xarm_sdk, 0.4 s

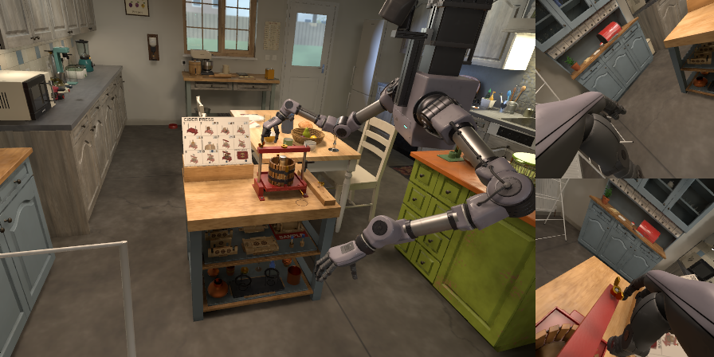R 630 -438 1057, 2 1 -100, 93 37 2, 41, tips 15 9 125, 24 86 126, 5 44 74, -11 40 66, -27 37 60. L 332 482 951, 0 0 -100, -100 0 0, 96, tips 15 12 123, 26 -105 124, 5 -106 125, -16 -106 122, -40 -102 103. Base. Camera 537 1291 1653, 4 -90 -43, -99 -8 7
right.set_servo_cartesian([629.8, -438.1, 1056.6, 178.7, -0.1, 112.0])
right.set_gripper_position(361)
right.move_thumb(15.0, 9.3, 124.6)
right.move_index(24.1, 86.4, 125.9)
right.move_middle(5.0, 43.7, 74.2)
right.move_ring(-11.3, 39.9, 65.9)
right.move_little(-27.0, 37.4, 59.6)
left.set_servo_cartesian([331.5, 482.2, 950.6, 180.0, -0.1, -90.0])
left.set_gripper_position(850)
left.move_thumb(15.0, 12.0, 123.1)
left.move_index(25.9, -105.4, 124.4)
left.move_middle(5.0, -106.2, 125.3)
left.move_ring(-16.1, -106.3, 121.7)
left.move_little(-39.7, -102.0, 103.2)
base.move(0.0, 0.0, 0.0)

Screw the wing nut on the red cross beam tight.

right.set_servo_cartesian([620.8, -401.3, 1055.2, 178.7, -0.3, 112.0])
right.set_gripper_position(339)
right.move_thumb(15.0, 8.8, 124.5)
right.move_index(24.1, 81.5, 124.9)
right.move_middle(5.0, 43.7, 74.3)
right.move_ring(-11.5, 40.0, 65.6)
right.move_little(-27.1, 37.7, 59.3)
left.set_servo_cartesian([331.1, 482.5, 950.4, 180.0, 0.0, -90.0])
